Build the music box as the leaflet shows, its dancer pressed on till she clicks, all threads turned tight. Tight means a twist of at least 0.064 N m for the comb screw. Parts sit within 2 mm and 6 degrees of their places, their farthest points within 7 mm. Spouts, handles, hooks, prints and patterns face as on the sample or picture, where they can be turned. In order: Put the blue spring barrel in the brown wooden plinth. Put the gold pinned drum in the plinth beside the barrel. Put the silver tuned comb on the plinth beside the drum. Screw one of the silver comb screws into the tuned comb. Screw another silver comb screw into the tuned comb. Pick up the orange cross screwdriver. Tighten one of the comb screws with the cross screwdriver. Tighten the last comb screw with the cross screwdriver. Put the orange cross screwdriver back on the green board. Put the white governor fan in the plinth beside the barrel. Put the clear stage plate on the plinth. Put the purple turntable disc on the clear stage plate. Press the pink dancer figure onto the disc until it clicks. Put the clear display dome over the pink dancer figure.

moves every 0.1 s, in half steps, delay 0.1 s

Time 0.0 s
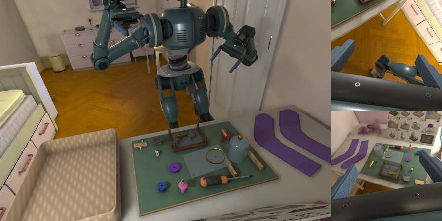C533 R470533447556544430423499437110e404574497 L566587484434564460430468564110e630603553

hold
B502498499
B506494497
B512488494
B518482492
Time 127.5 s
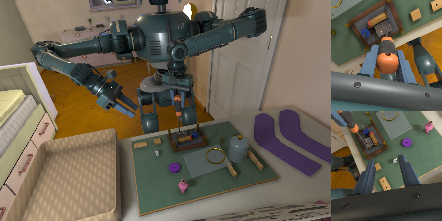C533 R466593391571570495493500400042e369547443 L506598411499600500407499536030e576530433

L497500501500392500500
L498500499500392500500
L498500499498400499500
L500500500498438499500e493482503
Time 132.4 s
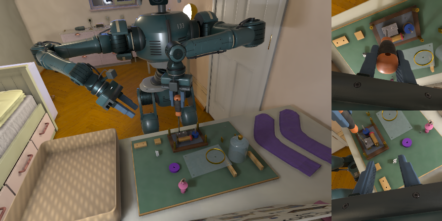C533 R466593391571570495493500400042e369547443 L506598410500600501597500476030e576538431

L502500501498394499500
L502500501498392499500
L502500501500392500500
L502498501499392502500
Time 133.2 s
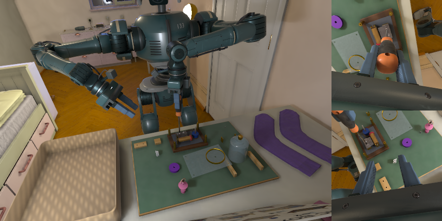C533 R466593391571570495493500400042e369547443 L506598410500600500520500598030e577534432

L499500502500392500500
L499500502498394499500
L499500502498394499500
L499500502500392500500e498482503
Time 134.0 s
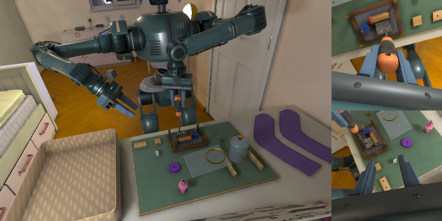C533 R466593391571570495493500400042e369547443 L506598411500600500401500517030e575528433

L498500499499392502500
L500500500500400500500e491478504
L497500501500438500500
L500498500500478500500
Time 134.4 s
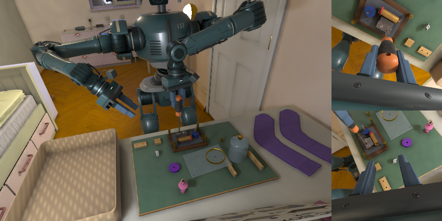C533 R466593391571570495493500400042e369547443 L506598411499600499416499446030e574524433

L500500500500496500500
hold
L500500500
hold
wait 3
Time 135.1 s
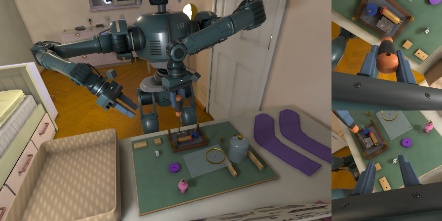C533 R466593391571570495493500400042e369547443 L505598411499600499418499443030e574523434

L500504500
L500508500
L500510500500508500500
L500508500500544500500
L500506500500584500500
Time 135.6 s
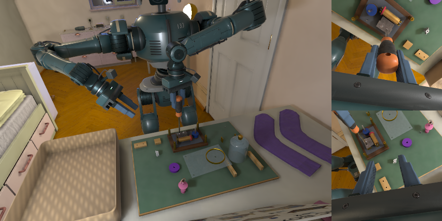C533 R466593392571570495493500400042e369547443 L505599411500600499417499444030e574524433

L503506499502604501500
L503506499502608501500
L503506499500610500500
L502506501500610500500
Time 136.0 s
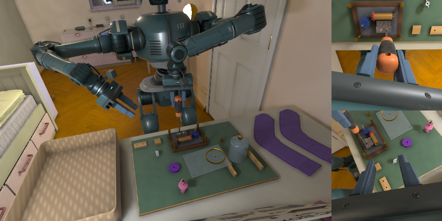C533 R466593392571570495493500400042e369547443 L506599411499600500401499510030e575527433

L503506499500608500500
L501506498502608501500
L502506497502610501500
L501506498500610500500
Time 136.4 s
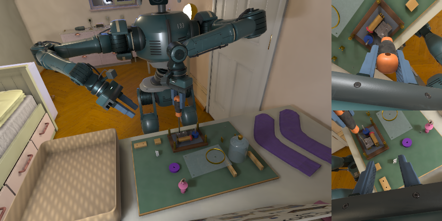C533 R466593392571570495493500400042e369547443 L506599411500600500438500579030e576531432

L501506498500608500500e501510498
L501506498500608500500
L499506497502608501500
L499506497502610501500
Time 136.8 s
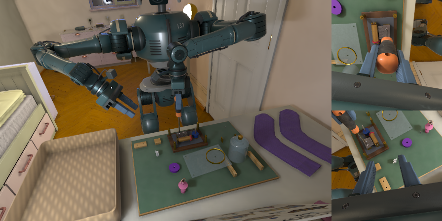C533 R466593392571570495493500400042e369547443 L506599410500600500514500599030e577533432

L499506497500610500500
L498506499500608500500
L498506499500608500500
L498506499500610500500
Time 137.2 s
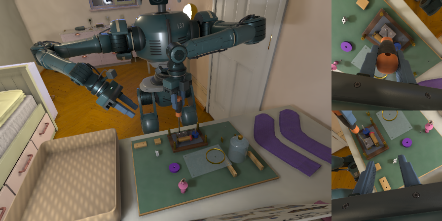C533 R466593392571570495493500400042e369547443 L506599410500600501581499559030e576536431

L498506499500610500500
L498506499502608501500
L498506499502608501500
L497506501500610500500e500502500
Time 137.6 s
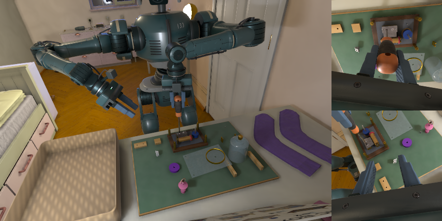C533 R466593392571570495493500400042e369547443 L506599410501600500599499483030e576538431

L499506502500610500500
L499504502500602500500
L500504500500564500500
hold
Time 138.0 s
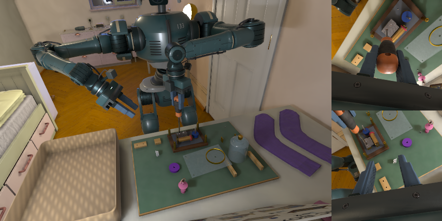C533 R466593392571570495493500400042e369547443 L505599410501600500558499418030e576539431

L500504500499504502500
hold
hold
L498498499
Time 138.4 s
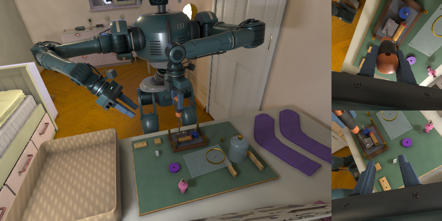C533 R466593392571570495493500400042e369547443 L505599410501600500549499413030e576539431

L498494499500494500500
L501492498500456500500
L501496498500416500500
L503500499500396500500
